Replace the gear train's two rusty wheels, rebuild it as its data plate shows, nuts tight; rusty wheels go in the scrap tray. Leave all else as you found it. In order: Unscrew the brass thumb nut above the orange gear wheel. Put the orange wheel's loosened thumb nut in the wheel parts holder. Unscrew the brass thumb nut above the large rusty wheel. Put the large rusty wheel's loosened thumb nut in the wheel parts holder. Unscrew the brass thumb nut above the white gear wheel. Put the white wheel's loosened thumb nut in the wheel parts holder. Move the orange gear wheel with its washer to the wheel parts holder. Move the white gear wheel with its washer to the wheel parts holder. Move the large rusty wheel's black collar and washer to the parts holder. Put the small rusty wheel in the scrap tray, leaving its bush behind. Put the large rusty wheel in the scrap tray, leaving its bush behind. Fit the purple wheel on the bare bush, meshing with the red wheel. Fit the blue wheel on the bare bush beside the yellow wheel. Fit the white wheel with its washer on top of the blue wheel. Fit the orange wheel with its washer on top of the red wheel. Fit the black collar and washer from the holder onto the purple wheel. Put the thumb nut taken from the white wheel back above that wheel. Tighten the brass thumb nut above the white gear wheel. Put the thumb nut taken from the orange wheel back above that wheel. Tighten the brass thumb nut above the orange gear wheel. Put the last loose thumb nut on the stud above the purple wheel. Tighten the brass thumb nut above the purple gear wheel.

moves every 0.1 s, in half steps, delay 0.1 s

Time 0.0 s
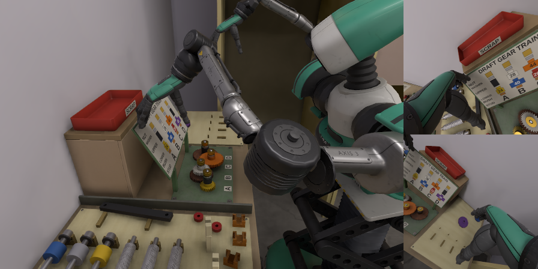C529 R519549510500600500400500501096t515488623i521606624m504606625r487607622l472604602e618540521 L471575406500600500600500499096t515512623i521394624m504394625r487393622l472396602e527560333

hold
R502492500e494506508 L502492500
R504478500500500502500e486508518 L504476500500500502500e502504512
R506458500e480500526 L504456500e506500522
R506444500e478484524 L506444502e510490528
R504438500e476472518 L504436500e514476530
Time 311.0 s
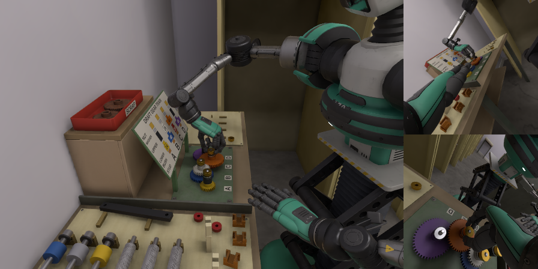C529 R503623443500600499599500483020t516528624i523562625m506564624r490540565l478539559e532547498 L542628362476588540546547425030t555396574i527356597m504347602r483355598l460378585e613552274

R502500500502502500500t502532487i498485495m500486494r500500497
R502500500500540500500t502530488m500487495r500500497l501501497
R502500500500586500500t501528489i498487495m500488495e541500551
R502500500500620500500t501524491i498489496m499490496r500500497
R502500500500628500500t501519494i499493498m499492498r500500497l500500498
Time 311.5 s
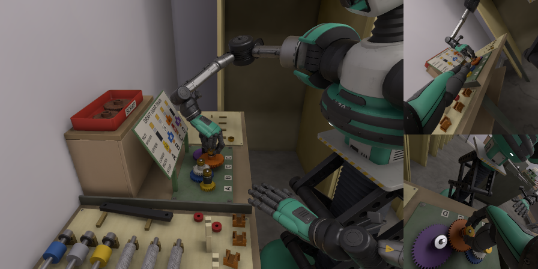C529 R503623443500600501586500449018t514530624i524561625m506564624r490540561l479540555e536547502 L542628362476588540546547425030t555396574i527356597m504347602r483355598l460378585e613552274

R502500500498628500500t502514496i499495499m500494498l500500498e587498577
R500500498498626500500t502512497i499496499m500495499r500501498l500500498
R500502498498618500500t502509498i499497499m500496499l500501498
R500502500500606502500t502508498r499501499
R500502500500596502500i499497499r499501499
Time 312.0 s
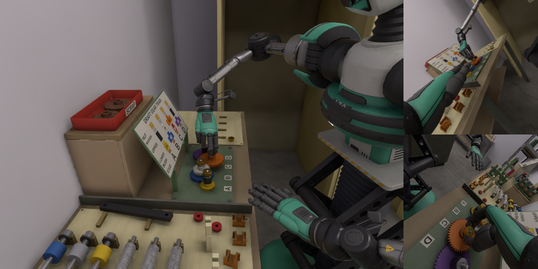C529 R503623443500600500498500400019t514529624i524562625m506565625r491541558l479540552e556547519 L542628362476588540546547425030t555396574i527356597m504347602r483355598l460378585e613552274

R500502500500588500500t502509498i499496499m500495498l500501499
R500502500500584500500t502513496i499494498m500493497r500501499
R500502502500580500500t502516496i499493498m500492497r500502499
R500502502500580500500t502516495i499492498m500491497
R498502502500580500500t502518494i499491497
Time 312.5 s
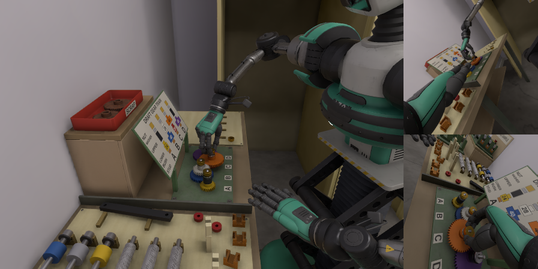C529 R503623443500600500432500427018t515530624i524562625m507565625r490542556l478542551e567548524 L542628362476588540546547425030t555396574i527356597m504347602r483355598l460378585e613552274

R498502502500582500500t502516495
R498502502500592502500t502515496i498492498
R498502502500608500500t502514496i498493498
R496502502500620500500t502513496m499492497e401506447
R496504502500626500500t501512497i499493498
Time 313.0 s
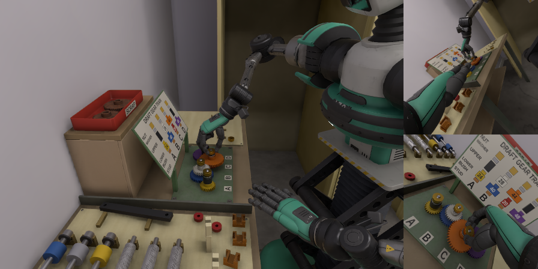C529 R503623442500600499400500497019t515530624i524563625m507565625r490543556l478542551e560549521 L542628362476588540546547425030t555396574i527356597m504347602r483355598l460378585e613552274

R498502502502630500500t501511497i499494498m499493498e385510410
R498502504502630500500m499494498
R498502502502630498500i499495499e419520409
R498502502500628498500i499496499m500495498
R500502502500602498500t500506498i499498499m500498499
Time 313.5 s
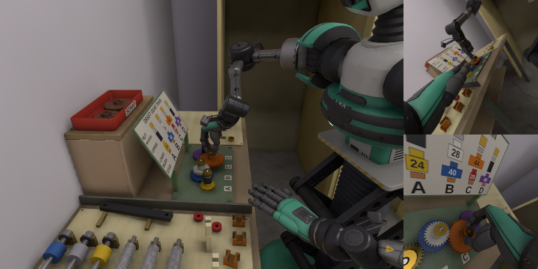C529 R502623442499600499452500587019t515529624i524561625m506564625r490543556l478542551e536553502 L542628362476588540546547425030t555396574i527356597m504347602r483355598l460378585e613552274

R500502502502554498500t501500500i500500499m501500500
R500502502502492498500t501499500i500501500m500501500
R502502500500430498500t501499500i500502500m500502500e518478532
R502500500500390500500t500498500i500503500m500503500
R504498502500374500500t499498500i500503500m500503500
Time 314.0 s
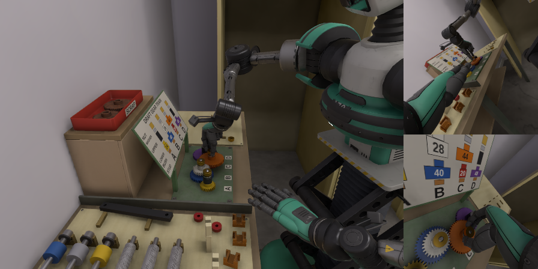C529 R502624442500600500447500585024t516525624i524564625m506566625r490543556l478542551e535553500 L542628362476588540546547425030t555396574i527356597m504347602r483355598l460378585e613552274

R504500502500372500500t499497500i500503500m500503500e581474587
R502498500500370500500t500499500i500504500r500499502l500499501
R502498498500372500500r500497503l500499503
R502498500500376500500i500503500r500498506l501498506
R502498500500386500500i500502501m500501501r500500504
